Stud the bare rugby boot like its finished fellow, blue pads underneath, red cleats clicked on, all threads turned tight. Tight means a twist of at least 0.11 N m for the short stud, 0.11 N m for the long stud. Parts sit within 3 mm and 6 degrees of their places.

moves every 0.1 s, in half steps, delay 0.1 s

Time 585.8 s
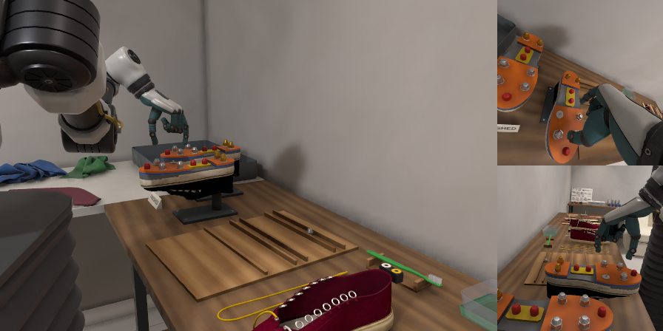C514 R453547524497600497598503520035t515515625i515585626m507543574r491540566l479539560e428531446

R614508486485438512500t500510500i500490500
R612512490482440515500t500507500i500488500
R612514490479438518500t500501500i500488500
R613518492478436520500t501503500i500493500
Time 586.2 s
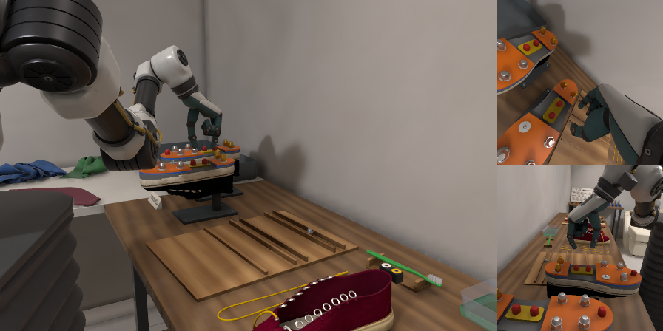C514 R477550521492598481579518559017t515525625i515571626m507543574r491540566l479539560e449535445

R611522493480436520500t500504499i500495499
R609530493484434520500t502516496i502486496m500501498r499500498l500500498
R607534488488434521500t500501500i500499500m500501500r500500501l500500499
R600542477494436521500r500500501
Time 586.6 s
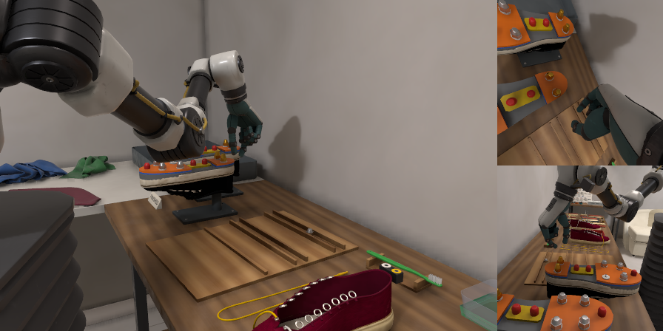C514 R497556520490594466547534581004t516533623i516561624m507544573r490540565l479539559e465531445

R596544465501436522500l500500501
R591546450510434520500
R586544440518436519500
R578546431524438517500t500499500
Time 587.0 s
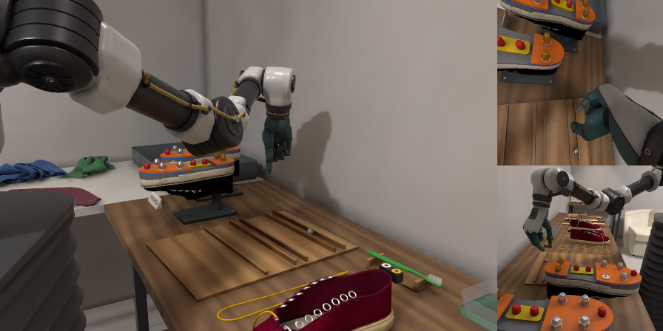C514 R519567511493593465495535594013t515528624i515566626m507544574r490540566l479539560e487527436

R572548424529442513500
R566552418533446508500
R558554417535454504500
R542560424534464500500
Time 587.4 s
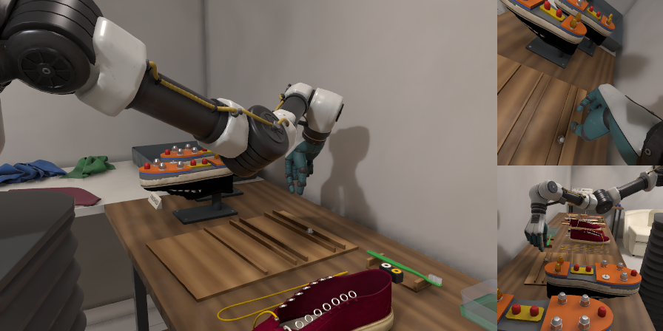C514 R532576498497598481461516591014t515527624i515566626m507544574r490540566l479539560e501529421

R529564438530476498500
R512560460522486499500
R502548482511494498500
R496528494
